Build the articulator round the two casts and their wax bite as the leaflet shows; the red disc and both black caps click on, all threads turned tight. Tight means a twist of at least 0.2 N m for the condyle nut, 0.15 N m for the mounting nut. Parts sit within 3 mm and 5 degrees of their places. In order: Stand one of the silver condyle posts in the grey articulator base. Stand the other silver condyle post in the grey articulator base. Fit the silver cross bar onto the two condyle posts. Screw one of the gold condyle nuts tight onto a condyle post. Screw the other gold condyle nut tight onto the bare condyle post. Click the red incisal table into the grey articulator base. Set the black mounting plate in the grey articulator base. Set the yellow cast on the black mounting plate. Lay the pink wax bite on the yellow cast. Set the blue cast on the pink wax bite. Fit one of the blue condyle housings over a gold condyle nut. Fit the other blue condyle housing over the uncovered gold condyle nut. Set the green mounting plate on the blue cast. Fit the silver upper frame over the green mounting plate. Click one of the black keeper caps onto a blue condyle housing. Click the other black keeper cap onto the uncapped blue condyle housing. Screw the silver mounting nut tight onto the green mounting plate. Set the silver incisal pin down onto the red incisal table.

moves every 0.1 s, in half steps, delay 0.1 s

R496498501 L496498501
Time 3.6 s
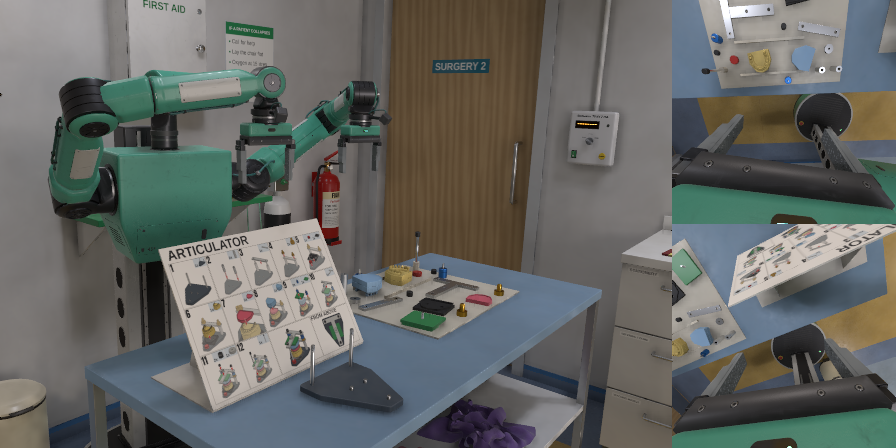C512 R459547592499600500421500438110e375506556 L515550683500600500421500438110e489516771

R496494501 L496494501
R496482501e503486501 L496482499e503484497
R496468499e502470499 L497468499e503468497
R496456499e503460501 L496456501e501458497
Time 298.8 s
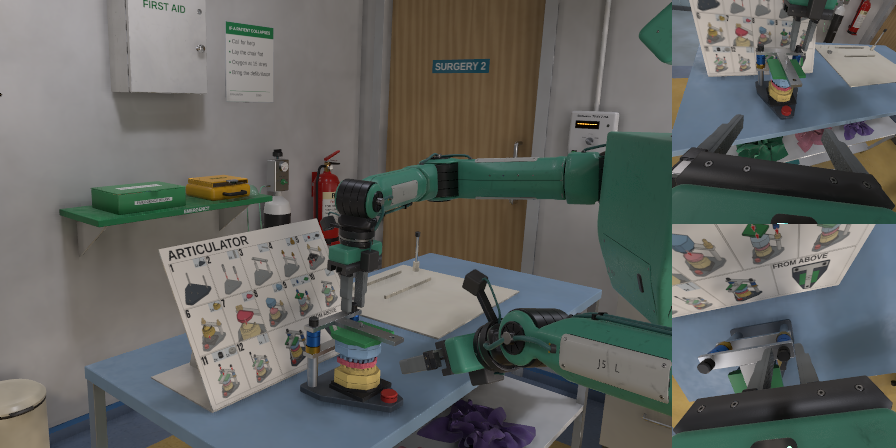C512 R510600532498600502564500577029e562544610 L541597466457550575587500550110e610551347

R510448515 L487490544497486500500
R525458546 L483488552497482500500
R543484580 L481488553499480498500
R549504595 L484486556500482500500
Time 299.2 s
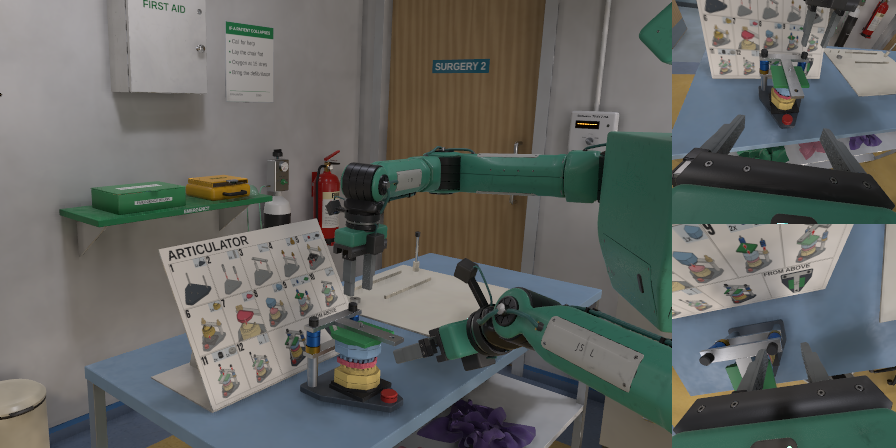C512 R514593539498600502564500577046e564541614 L537595475450551570581500558106e603560351

R545516598 L484486556500482500500
R539524595499500498500 L483488552500482500500
R534528596 L480490551501482502500
R528532598 L478496552501482502500
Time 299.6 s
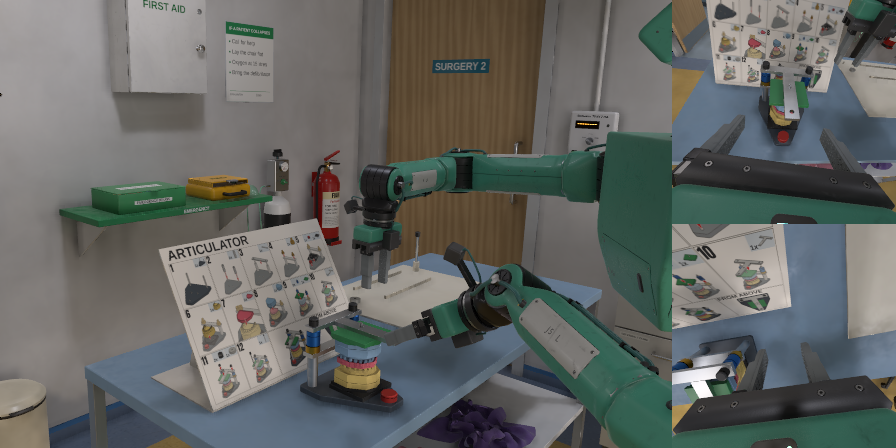C512 R523597560498600501564501577046e577542633 L533593487441552562573499569106e591575363

R522532600e561502555 L478506552501484502500
R515530603 L480518544501488502500e467542558
R508528600499502498500 L482524530500492500500
R501530600 L492516516
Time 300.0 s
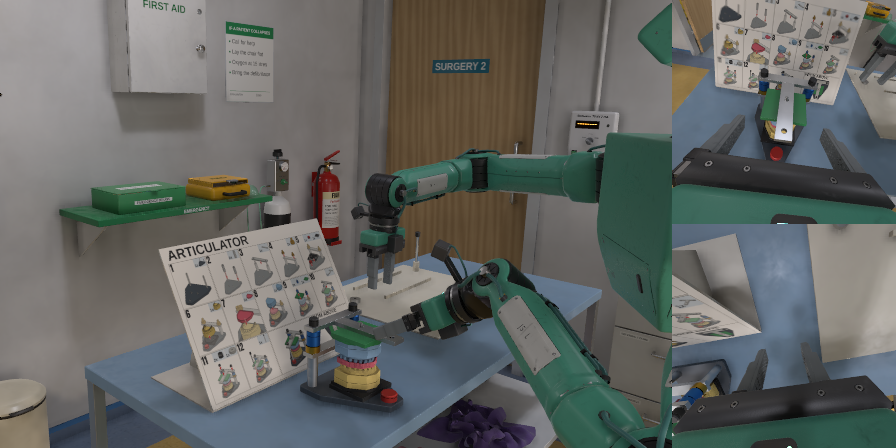C512 R527603580498600501564500577046e592543646 L528595496435551557565499576106e582588377

R494532598
R487530598
R481530597
R473528596
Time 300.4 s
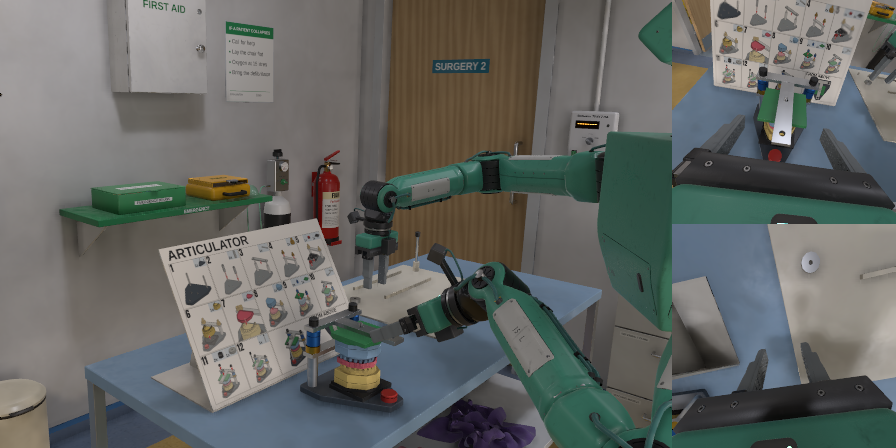C512 R525611605499600500565500576046e603545653 L527597498434551555564499577106e581589380

R466526593500500500500
R467528588
R468528579
R478526558
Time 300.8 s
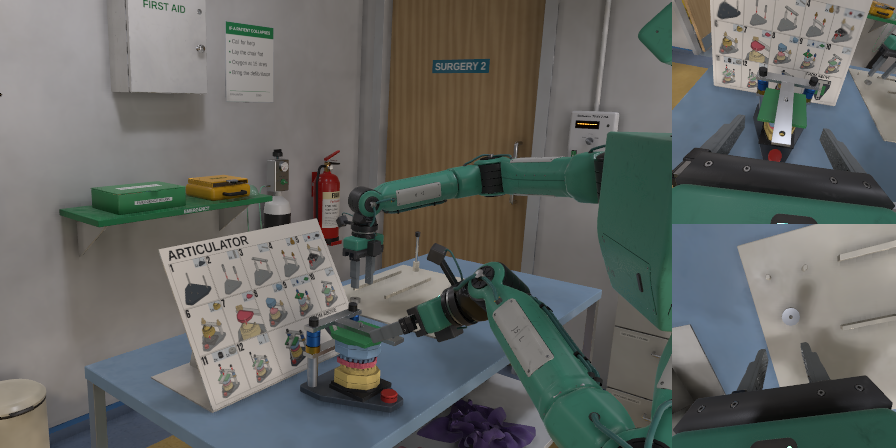C512 R517618625500600499565500576046e605547654 L527597498434551555564499577106e581589380

R487526534
R495516513
hold
hold
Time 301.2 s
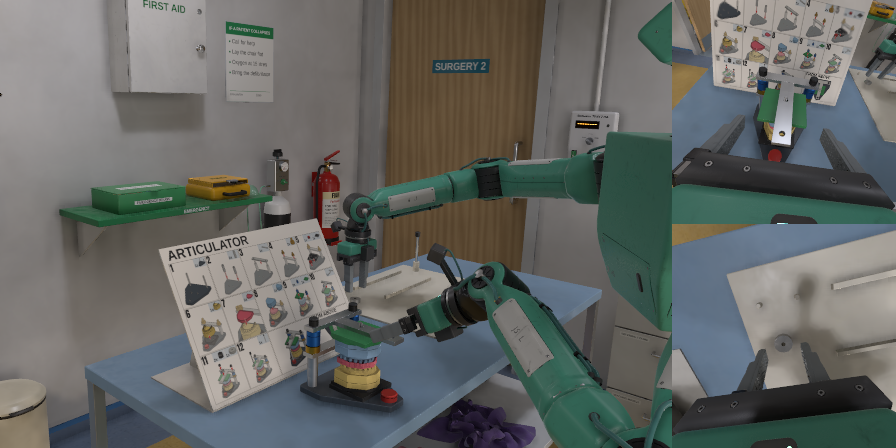C512 R514623632500600500565500576046e604549653 L527597498434551555564499577106e581589380

hold
hold
R502496496 L502498496
R501496494 L501498494
R501496494
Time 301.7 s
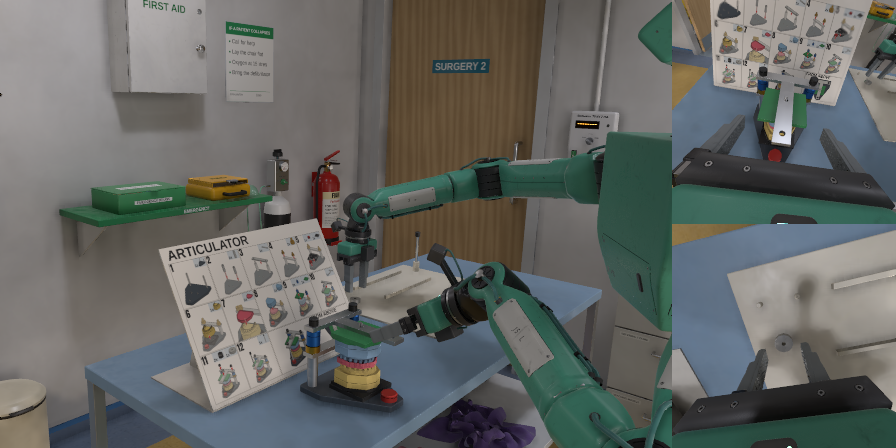C512 R515623632500600500565500576046e604549653 L527597498434551555564499577106e581589380

hold
hold
hold
R501518502
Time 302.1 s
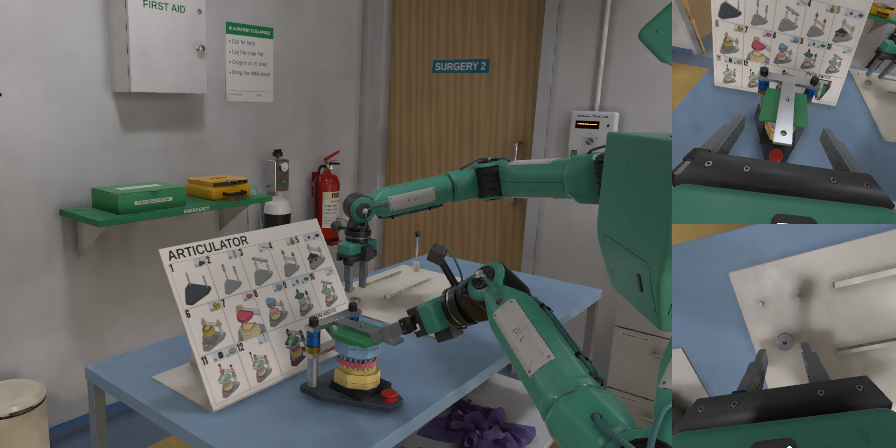C512 R514623631500600500565500576046e604549653 L527597498434551555564499577106e582589379

R501536502
R501540502
R501530502
R502516499
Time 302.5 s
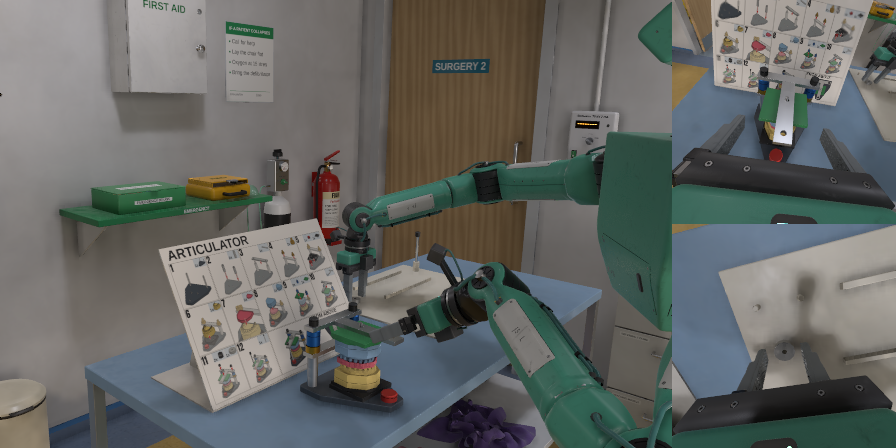C512 R514630632500600500565500576046e603551652 L527597498434551555564499577106e582589379

hold
hold
R503496500500500500460
R503496500500500500460
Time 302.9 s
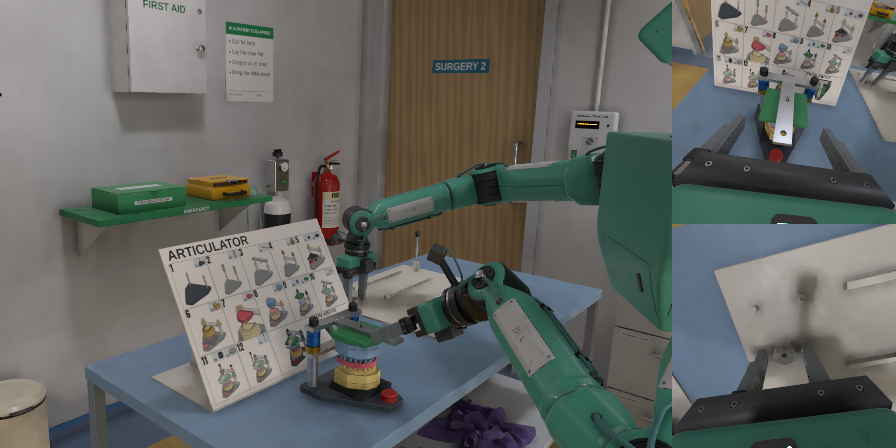C512 R514631632500600500565500576043e603552651 L527597498434551556564499577106e582589379

R502498499500500500468
hold
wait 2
R504470495 L495508506
R508442484500498500500 L488516514501500502500
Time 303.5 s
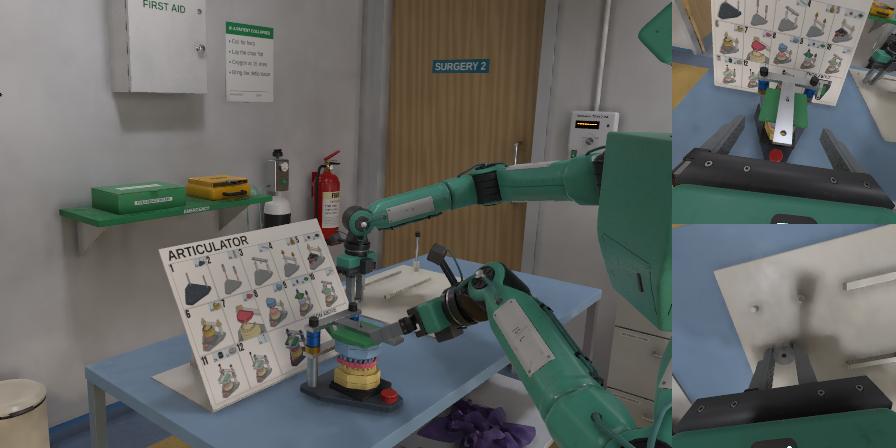C512 R514631632500600500565500576027e603552651 L527597498434551556564499577106e582589379

R518436460500494500500e506470508 L484516516
R530444432500490500500e505474507 L486512515
R536456413502488499500 L485512513
R536464406500488497500 L483512514
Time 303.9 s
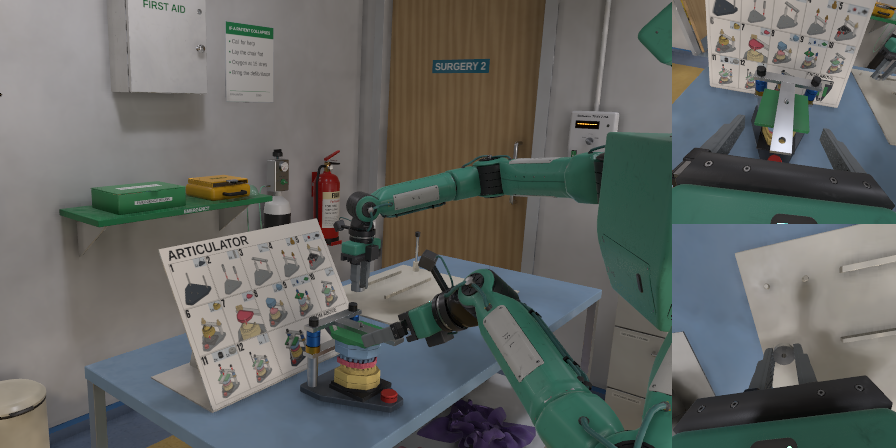C512 R517621626499600500562500578027e605547654 L524601501434550556564499577106e580592383

R532468403499488498500 L483512514
R529468400497488500500 L482512513
R527466400500486500500 L485512513
R523466398500486500500 L487512512
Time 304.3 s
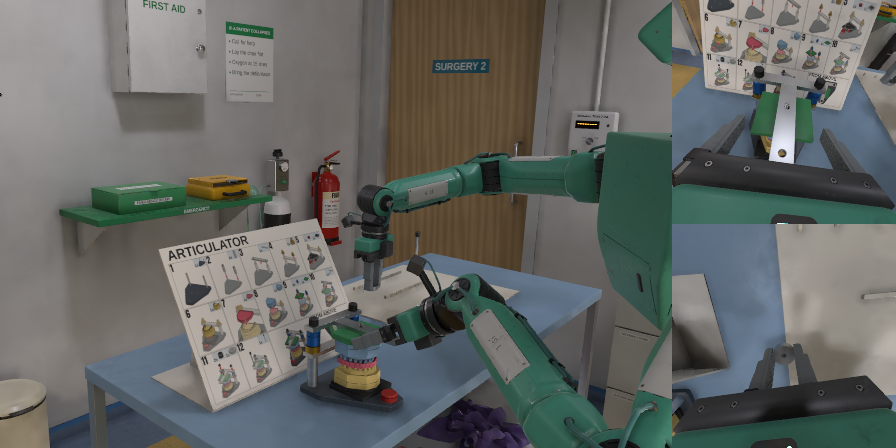C512 R525613603500600500554500584027e603546653 L519604505434550556564499577106e579594387

R518466398499486498500 L491506509
R513466397499486498500 L495502503500500500460
R508466398500486500500e440488457 L500500500500500500460
R504466396500486500500 L502498499500500500460
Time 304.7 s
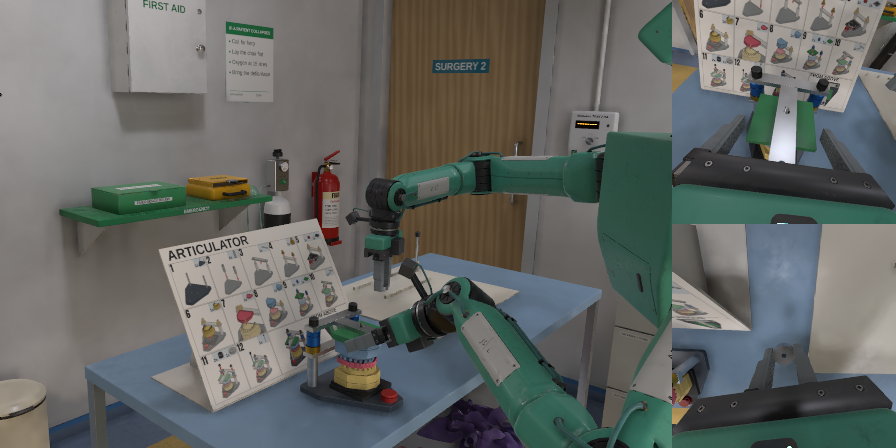C512 R528605581500600500544500590027e594545647 L516606507434550556564499577105e577595389

R500466397500486500500 L503498498500500500460
R497468399500488500500 L503498498500500500490
R491466401498488501500 L502498499500500500490
R487468399498486501500 L502498499500500500490
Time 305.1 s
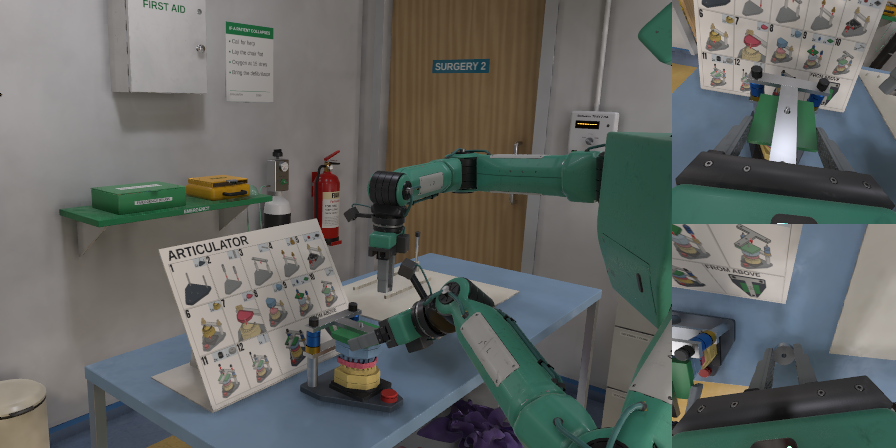C512 R528598559500600501535499594027e580543635 L516606507434550556564499577086e577595389

R482472400500486500500
R478476400500486500500
R472482399498486501500
R469486402498486501500
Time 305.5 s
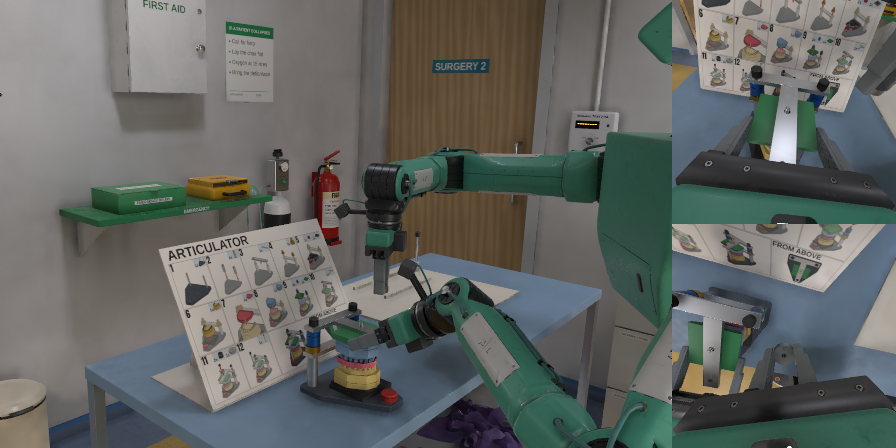C512 R524593537500600500525500597027e566541619 L516606507434550556564499577086e577595389

R468488407500488500500
R469492416500490500500
R476504436498492501500
R485514462500494503500
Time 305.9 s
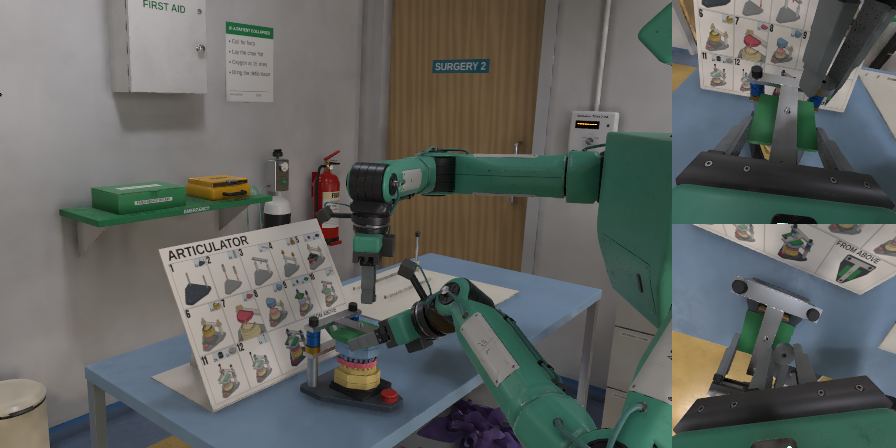C512 R516591516501600500516499599027e557539599 L516606507434550556564499577086e577595389

R494510485
hold
hold
hold
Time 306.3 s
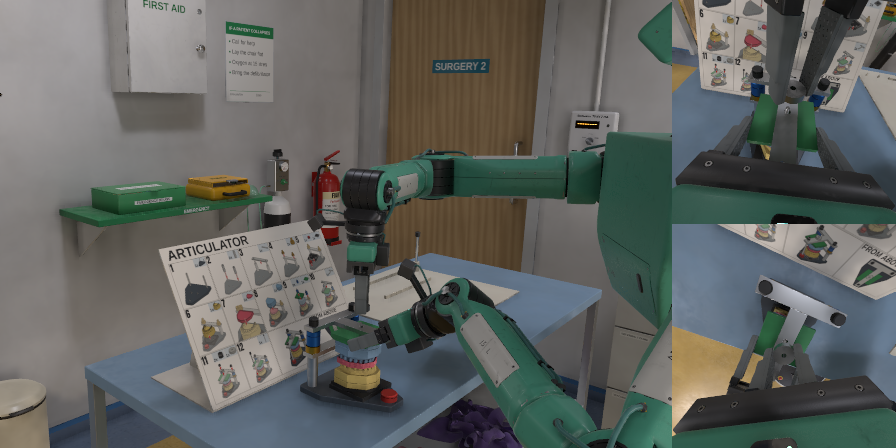C512 R514593510500600500513500599027e555540593 L516606507434550556564499577086e577595389

hold
R502500503 L504496502
R503500505 L505496504
hold
hold
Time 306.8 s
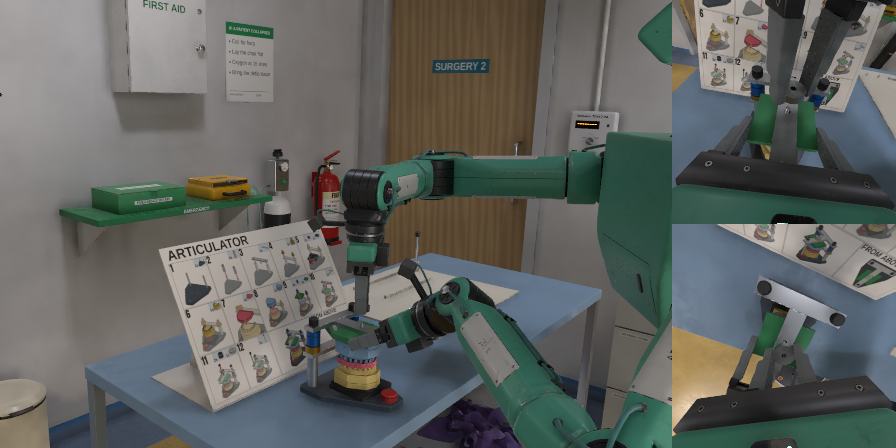C512 R514593511500600500513500599027e555540594 L517606507434551556564499577086e577595390

hold
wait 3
R502508503
R502520503
R503522500
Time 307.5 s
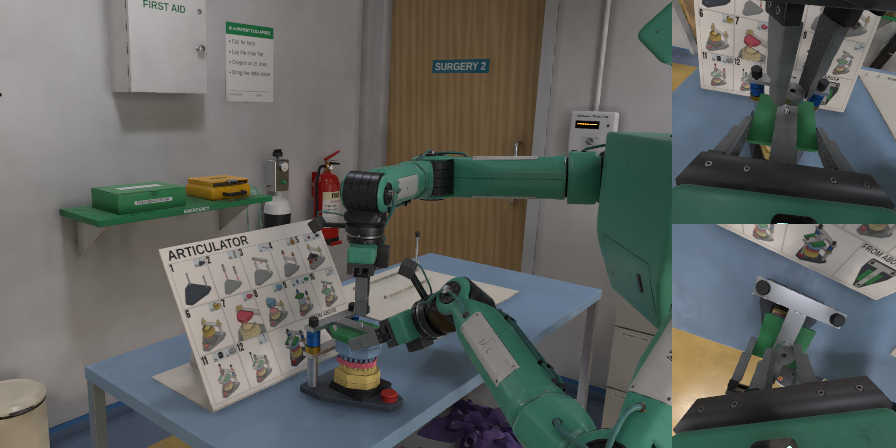C512 R514594511500600500513500599027e555541594 L517606507434551556564499577086e577595390

R503516500
R501514502
R502512503
R504506502
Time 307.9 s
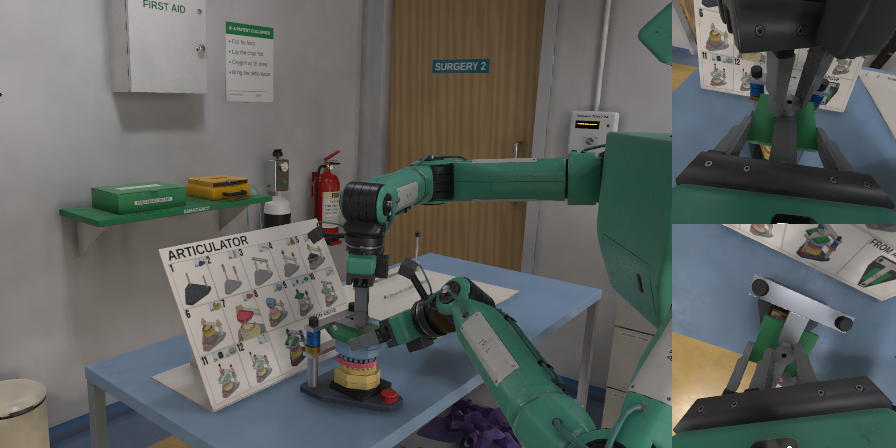C512 R514599511500600500513500599027e556543594 L517606507434551556564499577086e577595390

hold
hold
R503502500500542500500
R503502500500586500500
R503500500500602500500
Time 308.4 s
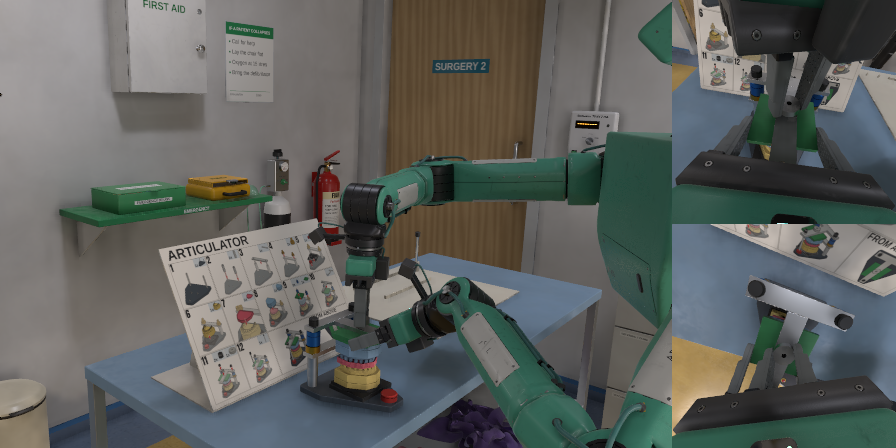C512 R514599511500600500526500597026e556544594 L517606507434551556564499577086e577595390

R503500500498604501500
R503500500498604501500
R503500500498604501500
R503500500500604500500
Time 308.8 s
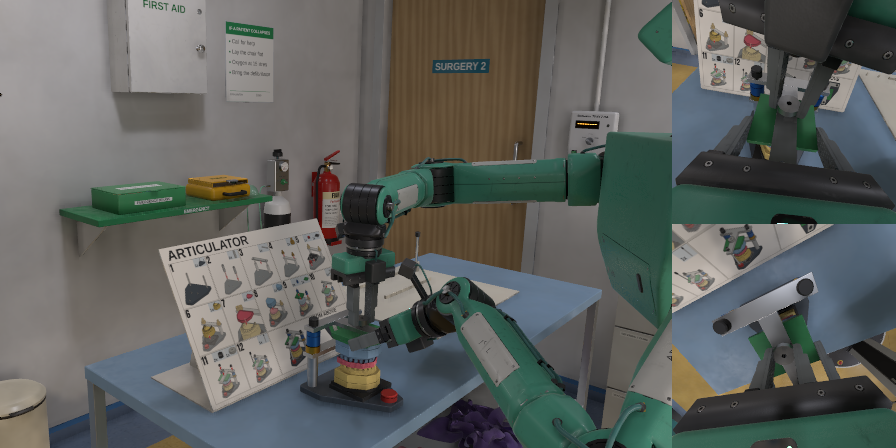C512 R514599511500600500586500550026e556545594 L517606507434551555564499577086e577595390

R503500500498602501500
R501500502498604501500
R501500502498604501500e500502500
R501500502500604500500
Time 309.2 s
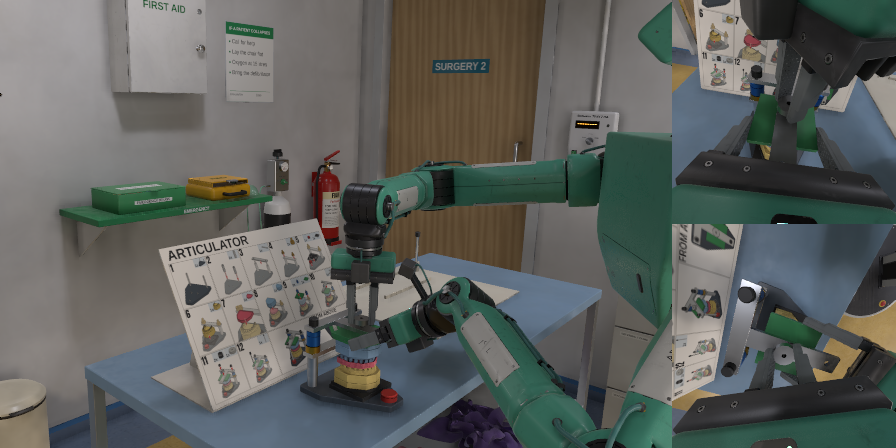C512 R514599511500600500599500484026e556547594 L517606507434551555564499577086e577595390

R503500500501602502500
R503500500500602503500
R503502500498602501500
R501500502500604500500
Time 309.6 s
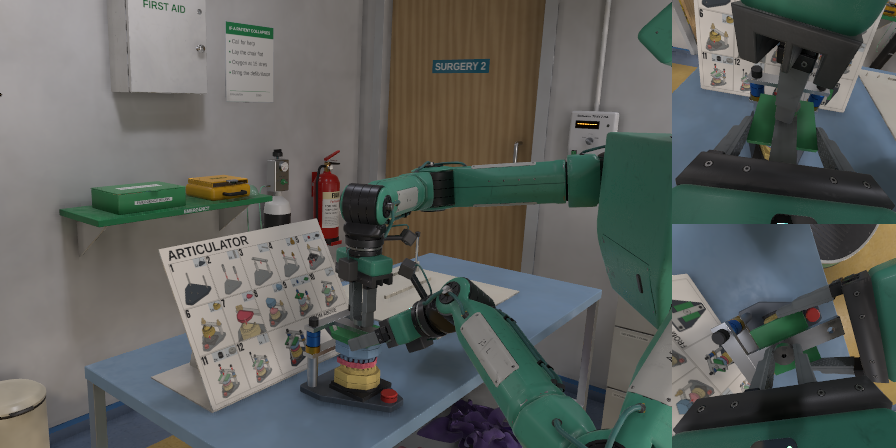C512 R514599511500600500550500413026e556548594 L516606507434551556564499577086e577595390

R501500502500604500500
R501500502501604502500
R501500502501604502500
R501500502500602500500
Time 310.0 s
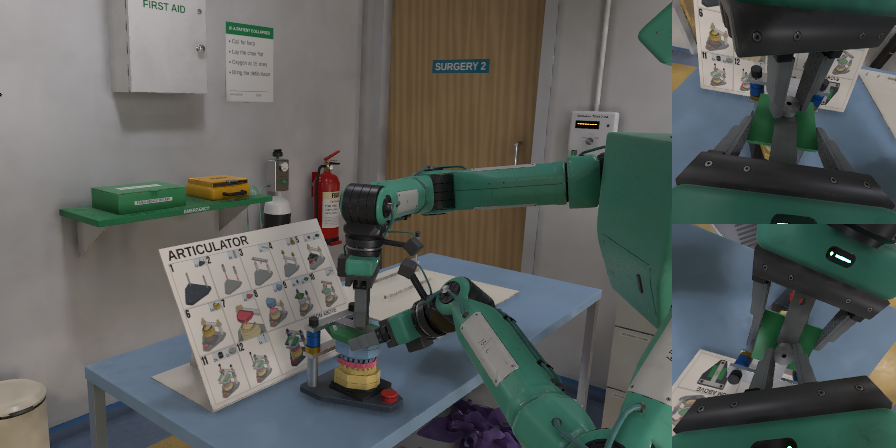C512 R514599511500600500473500404026e556550593 L516606507434551556564499577086e577595390

R501500502498602501500
R501500502501604502500
R501500502500604500500
R501500502500604500500
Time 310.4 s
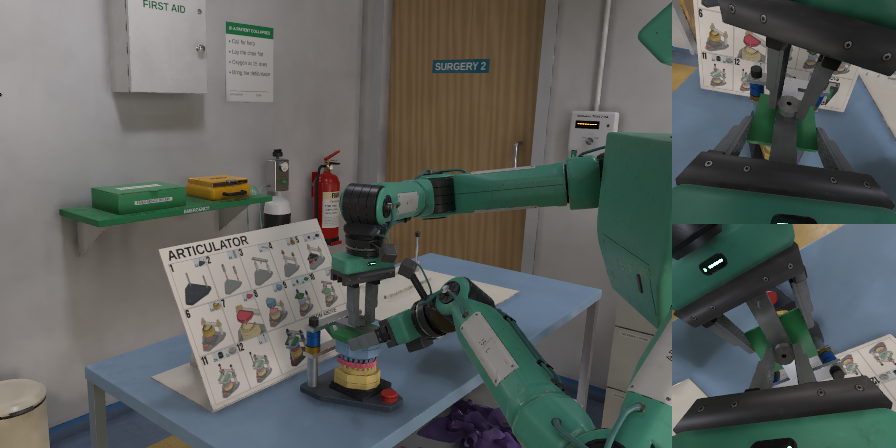C512 R514599511500600500418500443026e556552593 L516606507434551556564499577086e577595390

R502500503500596500500
R504500502501558502500
R504500502501520502500
hold
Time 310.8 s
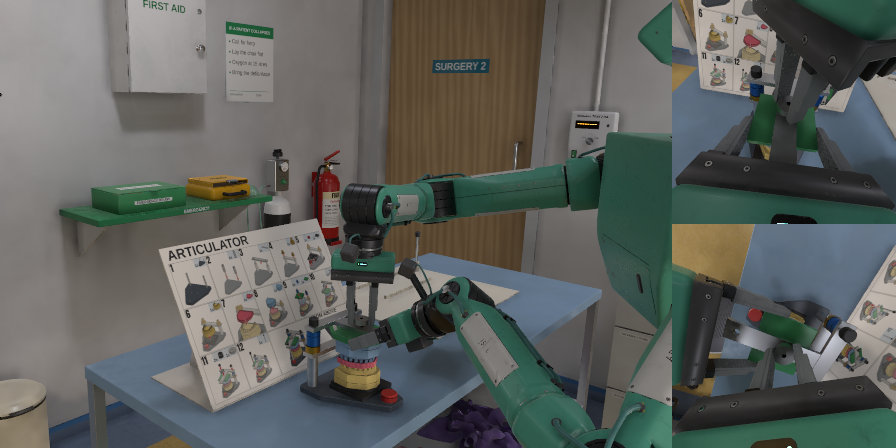C512 R514599511500600500401500514026e557554593 L517606507434551556564499577086e577595390

R501500502
R501500502500498500511
hold
hold
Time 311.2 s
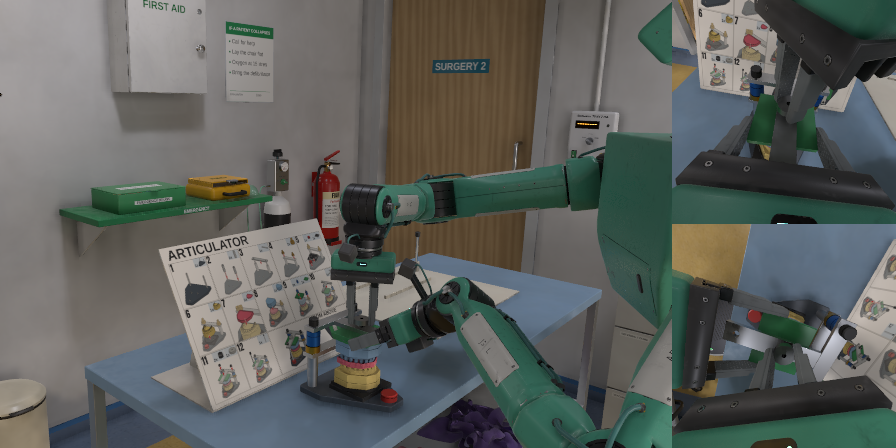C512 R514599511500600500401500516026e557555593 L517606507434551556564499577086e577595390

hold
R503498500500492500500
R503498500500456500500
R503498500498418501500
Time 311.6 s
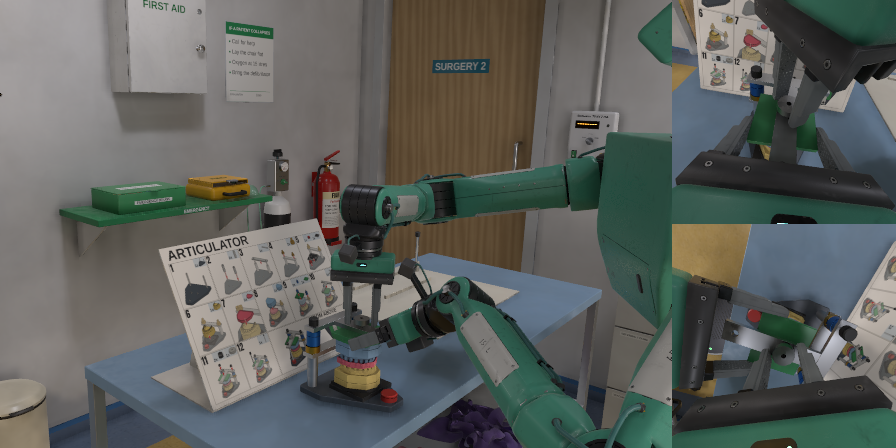C512 R514600511501600500401501513037e557555593 L517606507434551556564499577086e577595390

R504498502498402501500
R504498502501398502500
R501498502501398502500
R503498500500398500500
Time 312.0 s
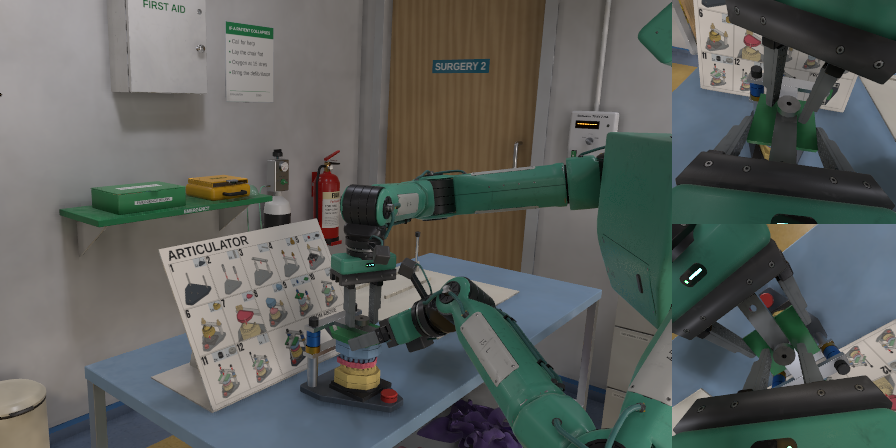C512 R514600511500600500416500446037e557552593 L517606507434551556564499577086e577595390

R501496502500398500500
R501496502500396500500
R503498500500396500500
R503500500500398500500
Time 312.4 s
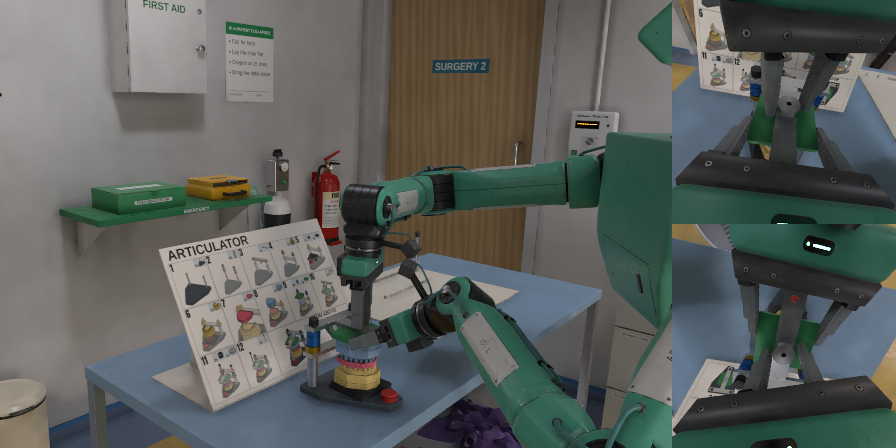C512 R514599511500600500469500405037e556549593 L517606507434551556564499577086e577595390

R504498502500398500500
R502496503500398500500
R501498502500398500500
R503498500500398500500
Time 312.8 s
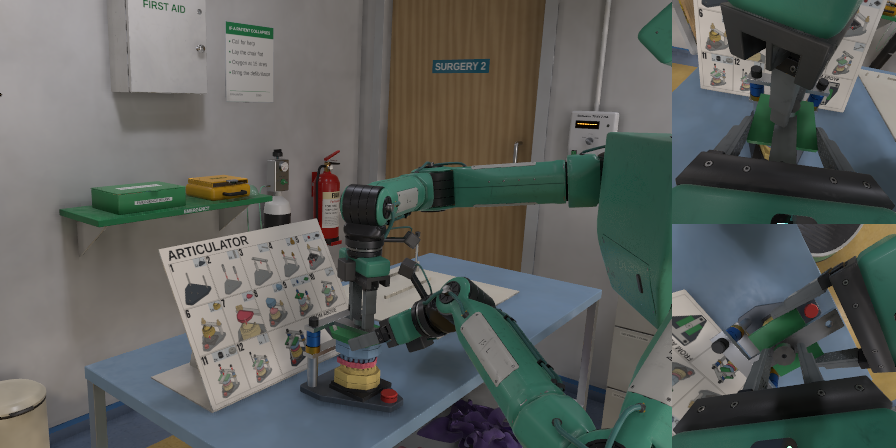C512 R514600511500600500545500411037e556547594 L517606507434551556564499577086e577595390

R503498500498398501500
R503498500498398501500
R503498500500398500500
R503498500500398500500
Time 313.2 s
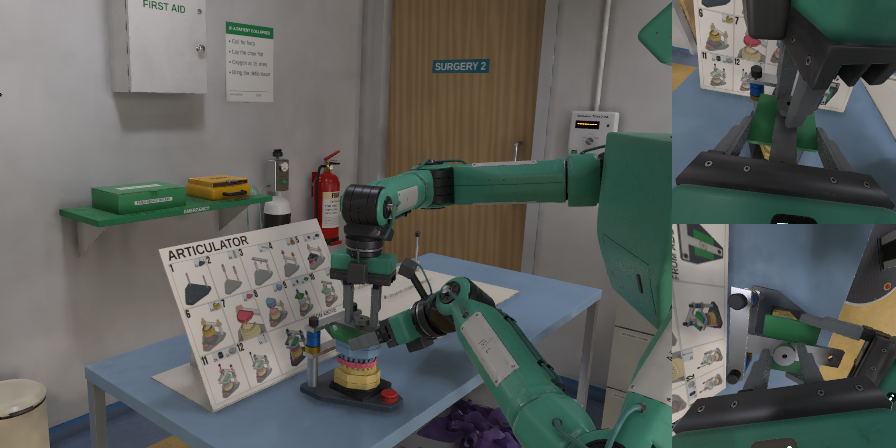C512 R514600511500600500595500469037e556546594 L517606507434551556564499577086e577595390

R501498502500398500500
R502498503500398500500
R503498500500398500500
R503498500500398500500
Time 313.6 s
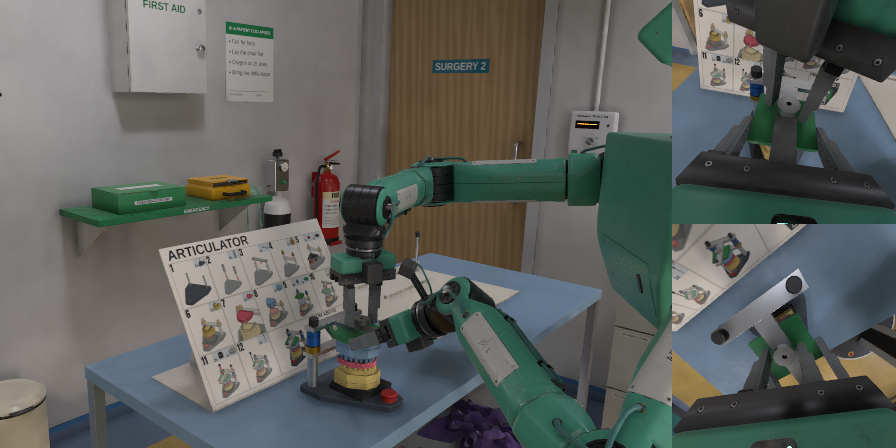C512 R514600511500600500584500554037e556544594 L517606507434551556564499577086e577595390

R503498500500396500500
R503498500501398502500
R503498500501398502500
R501498502500398500500
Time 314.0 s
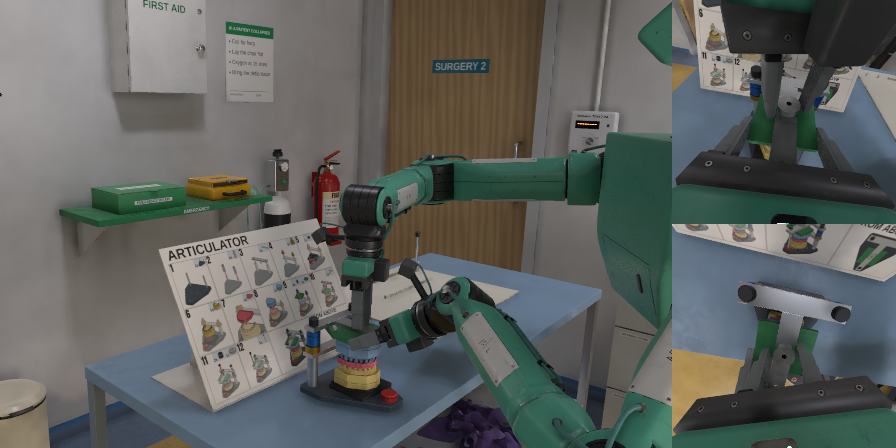C512 R514600511500600500531500595037e556543594 L517606507434551556564499577086e577595390

R502498503500398500500
R504498502500406500500
R503496500500442500500
R503498500500480500500
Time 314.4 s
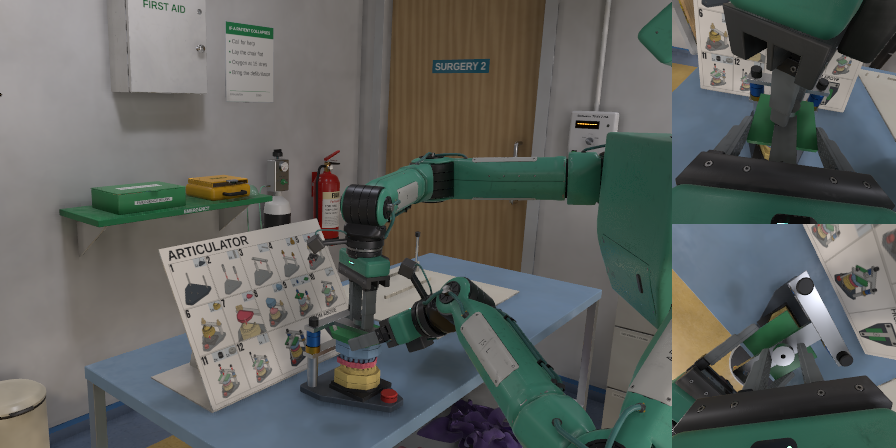C512 R514600511500600500448500585037e556542594 L517606507434551556564499577086e577595390

R503498500
R503498500500500500463
hold
hold
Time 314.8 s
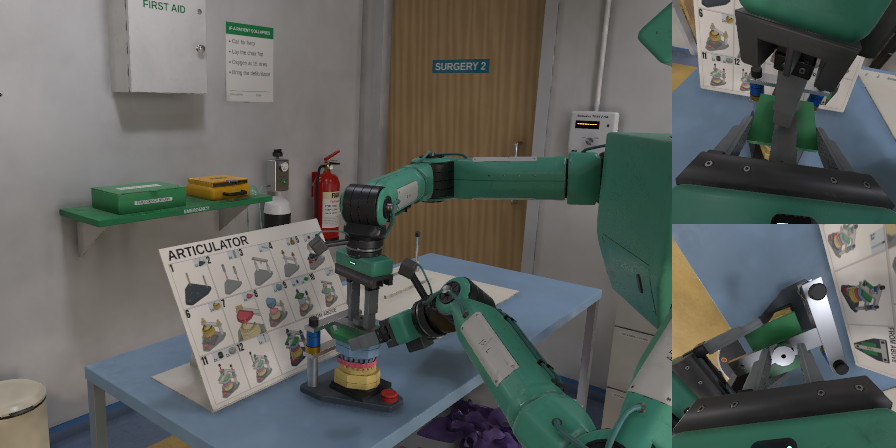C512 R514600511500600500440500580029e556542594 L517606507434551556564499577086e577595390

hold
R501498502500508500500
R501498502500544500500
R501498502500582500500
